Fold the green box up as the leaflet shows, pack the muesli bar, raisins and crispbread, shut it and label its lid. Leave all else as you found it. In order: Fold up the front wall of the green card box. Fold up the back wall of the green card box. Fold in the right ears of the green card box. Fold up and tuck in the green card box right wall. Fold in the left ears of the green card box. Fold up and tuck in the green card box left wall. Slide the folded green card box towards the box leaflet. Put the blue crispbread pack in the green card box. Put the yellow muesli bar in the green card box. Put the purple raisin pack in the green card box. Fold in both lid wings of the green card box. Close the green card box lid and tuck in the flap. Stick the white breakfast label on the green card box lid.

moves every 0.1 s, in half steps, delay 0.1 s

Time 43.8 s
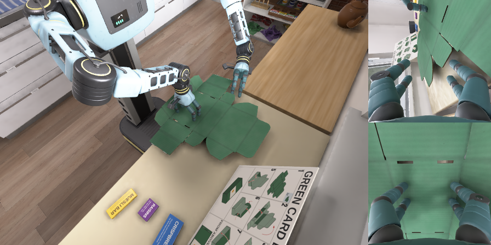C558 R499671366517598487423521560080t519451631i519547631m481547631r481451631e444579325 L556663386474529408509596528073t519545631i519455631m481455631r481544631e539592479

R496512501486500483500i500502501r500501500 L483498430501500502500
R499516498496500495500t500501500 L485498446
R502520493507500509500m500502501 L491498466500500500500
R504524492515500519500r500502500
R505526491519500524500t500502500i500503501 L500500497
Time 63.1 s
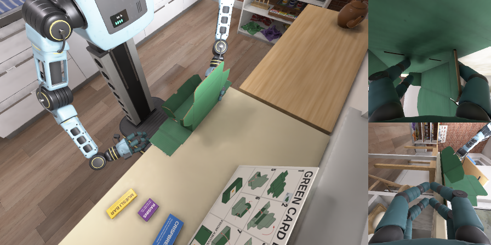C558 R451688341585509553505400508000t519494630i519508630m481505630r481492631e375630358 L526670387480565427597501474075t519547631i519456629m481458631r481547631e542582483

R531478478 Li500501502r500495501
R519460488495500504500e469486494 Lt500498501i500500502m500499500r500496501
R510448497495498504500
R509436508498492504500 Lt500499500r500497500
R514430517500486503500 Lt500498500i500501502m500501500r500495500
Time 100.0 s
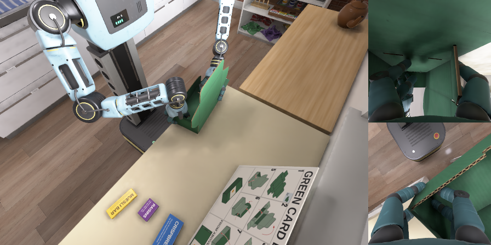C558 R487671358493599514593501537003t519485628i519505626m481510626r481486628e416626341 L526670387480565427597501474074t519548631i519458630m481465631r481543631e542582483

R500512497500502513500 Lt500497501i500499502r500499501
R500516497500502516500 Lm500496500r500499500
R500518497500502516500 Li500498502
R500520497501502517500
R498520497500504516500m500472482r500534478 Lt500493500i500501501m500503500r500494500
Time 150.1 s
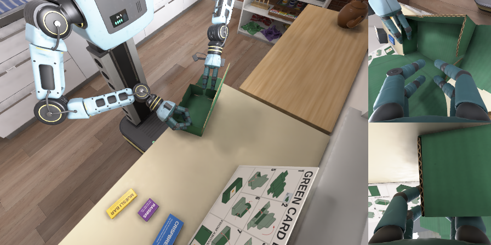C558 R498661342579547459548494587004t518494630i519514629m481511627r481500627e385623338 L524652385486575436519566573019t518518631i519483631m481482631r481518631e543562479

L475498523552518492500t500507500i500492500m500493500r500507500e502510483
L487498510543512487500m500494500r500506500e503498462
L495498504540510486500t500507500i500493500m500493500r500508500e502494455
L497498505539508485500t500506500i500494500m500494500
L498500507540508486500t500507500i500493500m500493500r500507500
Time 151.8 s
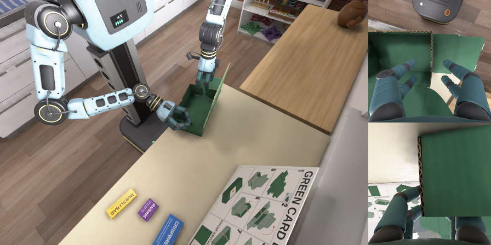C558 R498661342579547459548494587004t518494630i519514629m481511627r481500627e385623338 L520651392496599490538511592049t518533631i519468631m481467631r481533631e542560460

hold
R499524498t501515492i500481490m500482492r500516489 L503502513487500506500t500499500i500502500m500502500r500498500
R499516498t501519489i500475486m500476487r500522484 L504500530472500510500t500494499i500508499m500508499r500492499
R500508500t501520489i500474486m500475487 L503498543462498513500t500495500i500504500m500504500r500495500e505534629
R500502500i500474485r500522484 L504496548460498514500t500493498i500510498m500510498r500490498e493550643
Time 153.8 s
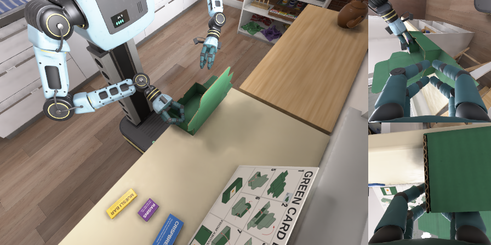C558 R491661347568549445565495576003t518495629i519514629m481511628r481501627e384628346 L522652419473549417519587545001t518512629i519494628m481493628r481507628e522575521

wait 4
L497500500
hold
hold
Ri501472484
Ri501472484 Le500500500
Ri501472484 Le500500500
Ri501472484 Le500500500
Le500500500
Le500500500
Le500500500
Le500500500
Le474532518
Le463544524
Le451560531
Lt500498500r500499500e436576538
R494502502501502502500 L497502510491500502500t500497499i500503499m500503499r500496499e471534521
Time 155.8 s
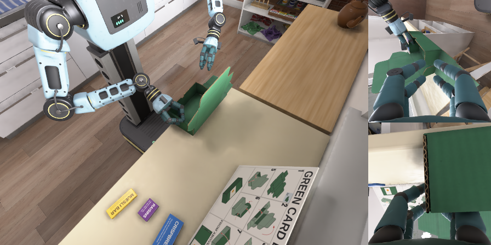C558 R491661347568549445565495576003t518495629i519514629m481511628r481501627e384628346 L521652419473549417519587545014t518516631i519485631m481485631r481515631e522575521

R488502507501508502500t500518490i501472484 L499506524478500507500t500492497i500511496m500511496r500488495
R483502511501510502500i501472484 L499512537464500513500t500496500i500504500m500504500r500496500
R483502511501510502500i501472484 L498510540454498516500t500500501i500500501m500500501r500501501
Ri501472484e503462513 L497512541450498517500t500497499i500504499m500504499r500495499e418614532
R494502502500504500500i501472484e501440512 L500518538450500517500t500496500i500502501m500502501r500498501e429610513
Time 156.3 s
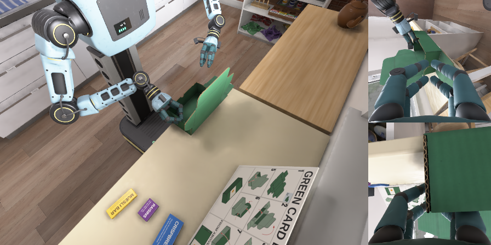C558 R489661349565549442569495572003t518495629i519514629m481511628r481501627e385639347 L522653426471534410514594531005t518511631i519490630m481489630r481510630e508588530

Ri501472484e500424510 L500520526454500516500r500497501e448598495
Ri501472484e497422510 L501522514458502515500i500501502m500501502r500498502e464594487
Ri501472484e497424512 Lt500497501i500503501m500503501r500497501e474592483
Ri501472484e497424512 Li500504500m500504500r500497500e487590477
Ri501472484e497426512 Lt500492496i500513494m500513494r500486493e489590476
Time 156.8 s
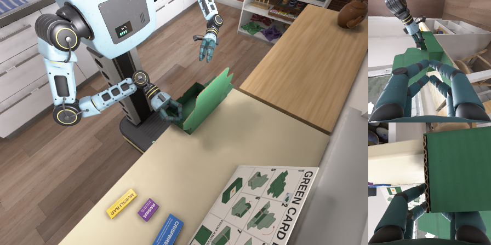C558 R489661349564549441569495572003t518495629i519514629m481511628r481501627e385638347 L521652433472526408511597523000t518506631i519492632m481492632r481506632e503589533

Ri501472484e497426512 Lt500489495i500516492m500516492r500483492e489590476
Ri501472484e497426512 L502526486465502510500t500496498i500506497m500506497r500493497e489590476
Ri501472484e497426512 Lm500505498r500494498e489590476
Ri501472484e501484504 Lt500497499i500505498r500495498
Ri501472484e501484504 Lm500505498
Ri501472484e497426512 Lr500495497e487590477
R500500500501500502500i502472484e496424511 Lt500497498e487590477
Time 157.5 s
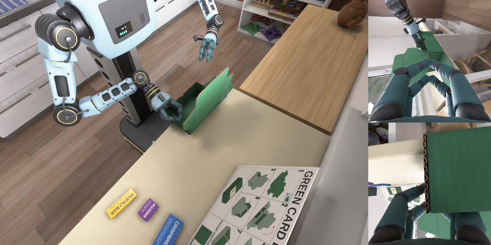C558 R489661349564549441570495572003t518495629i519514629m481511628r481501627e385638347 L521652433472526408511597524000t518505631i519493631m481493631r481505632e503589533

R500500500501496502500i502472483e493422508 Le487590477
R499498498501494502500i502472483e491418505 Li500505498e487590477
R499498498501494502500i502472483e489420506 Le487590477
R500498500501494502500i502472483e487422513 Lt500498499m500504498e487590477
R500498500501492502500i502472483e487422513 Lr500495498e487590477
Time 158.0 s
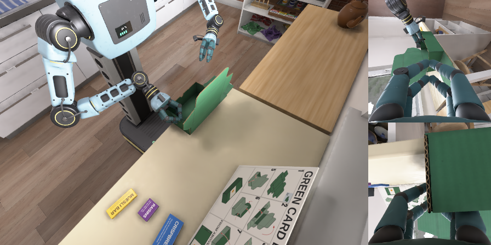C558 R488661349567549444567494574003t518495629i519514629m481511628r481501627e384636344 L521652433472526408511597524000t518506631i519493631m481493631r481506631e503589533

Ri502472483e488426517 Le487590477
Ri502472483e492430522 Li500504498e487590477
Ri502472483e492430522 Lm500504498e487590477
Rt501512494i502480490m500483492r500515491e492430522 Lr500496498e487590477
Ri502480490m500484492r500514491e492430522 Li500504498e487590477
Ri502480490e492430522 Le487590477
Ri502480490e492430522 Le487590477
Ri502480490e492430522 Le487590477
R500500500i502480490e496486508
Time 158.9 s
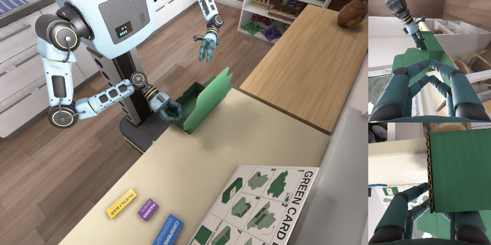C558 R488661349568549445565494575004t518495629i519515629m481511628r481500628e384636343 L521652433472526408511597524000t518506631i519493631m481493631r481506631e503589533

Ri502480490e498504504 Lt500498499
R497500500500500500500i502480490 L497500500500500500500
R497498500500500500500t500513494i502478489m500482492r500516490 Lm500503498
R497500500500496500500t500512495i502480490m500484493r500515491
R498500501500494500500i502480490
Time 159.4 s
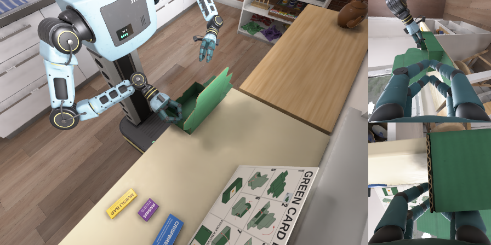C558 R488661349568550446565495576004t518495629i519515629m481511628r481500628e384638343 L521652433471525407511597523000t518506631i519493631m481493631r481506631e502592533

R498500501500492500500i502480489m500484492 Li500503498
R498500501500494500500i502479489
Rt500511494i502480490r500514491
Rt500505498i501490496m500492497r500507496
Rt500499500i500501500m500501500r500499500
Rt500497500i500502500m500503500r500498500 Lr500497498
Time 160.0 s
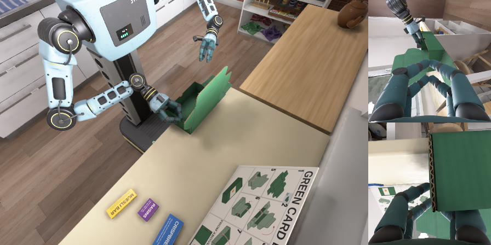C558 R489661349570549448562495579005t518495630i519516630m481511628r481499628e383637341 L521652433471525407511597523000t518506631i519493630m481492630r481505631e502592533

Rt500496500i500504500m500504500r500496500
Rt500484500i500512500m500512501r500484501
Rt500482501i500515501m500518502r500480502
Rt501486501i500509501m500513502r500482502
Ri500501501m500505502r500489502
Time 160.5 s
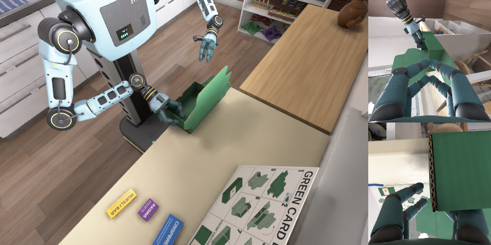C558 R489661349570550449562495579034t518479631i519528631m481524630r481484630e383637341 L521652433471525407511597523000t518506631i519493630m481493630r481506630e502592533

Ri500495500m500498501r500494501
Rm500497500
R498496501i500497500m500498500
R500490503
R502488503r500499500
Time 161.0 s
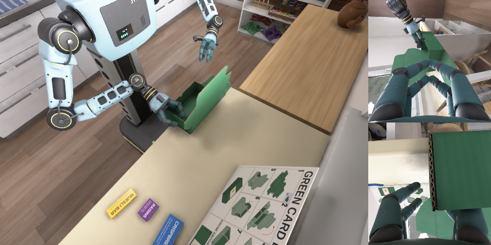C558 R489660349570550449561495579034t519475631i519525631m481525631r481476631e383637341 L521652433471525407511597523000t518506631i519493630m481493630r481506630e502592533

hold
hold
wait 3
R496498501
R494498499
hold
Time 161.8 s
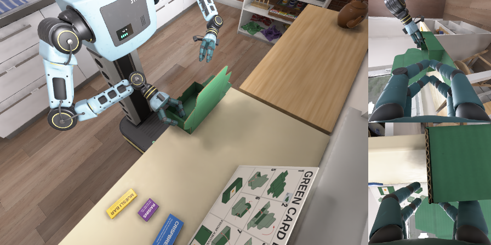C558 R489659349570550449561495579034t519475631i519525631m481525631r481475631e383637341 L521652433471525407511597523000t518506631i519493630m481493630r481506630e502592533

hold
hold
L500496500
R497488500e500488500 L500486500e500488500
R497470500e500470500 L497470500e500470500
R497452500e502454499 L497452500e498454501
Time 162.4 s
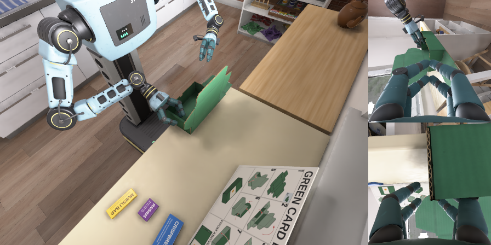C558 R489658349570550449562495579034t519475631i519525631m481525631r481475631e383637341 L521651433471525407511597523000t518506631i519493630m481493630r481506630e502591533

R498444501e502450499 L497444500e497448502
R498446501e500450500 L497446500e498450501
R500458500e498454501 L497458500e503454498
hold
hold
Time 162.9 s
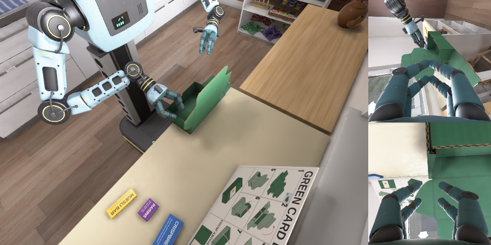C558 R489647349570550449561495579034t519475631i519525631m481525631r481475631e383625341 L521639433471525407511597523000t518506631i519493630m481493630r481506630e502579533

hold
R497498500
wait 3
L500508503504500499500
L506530511516498498500
L517564525533494497500
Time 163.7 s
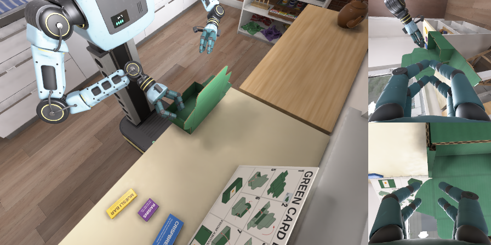C558 R489647349570550449562495579034t519475631i519525631m481525631r481475631e383625341 L521641433471526408511596524000t518506631i519493630m481493630r481506630e503579533

L532598544551490493500e522484493
L550624563564484488500e528486488
L572638581575476479500e533486484
L597636594575470469500e544482478
L620620597566468455500e550488470
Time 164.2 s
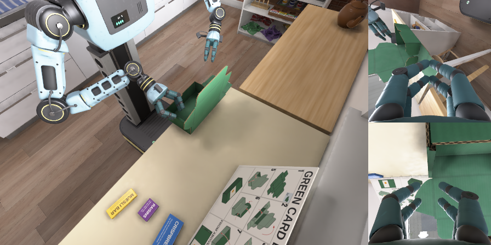C558 R489647349570550449562495579034t519475631i519525631m481525631r481475631e383624341 L532666446485565426513576564000t518506631i519493630m481493630r481506630e509576530

L634594583551468445500
L638562552529474436500
L623532510503484436500
L595508468475494443500
L548490429446508461500e549536443
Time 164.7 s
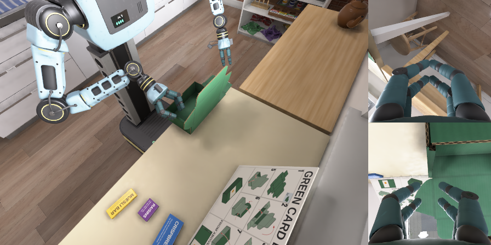C558 R489647349570550449562495579034t519475631i519525631m481525631r481475631e383624341 L562683458531579446523549584000t518506631i519493630m481493630r481506630e522576520

L484478403426526484500e539546449
L417476395419540513500e528556452
L367476409422552536500e519558457
L338478434434558552500e513560459
L333480463447558559500e505554468
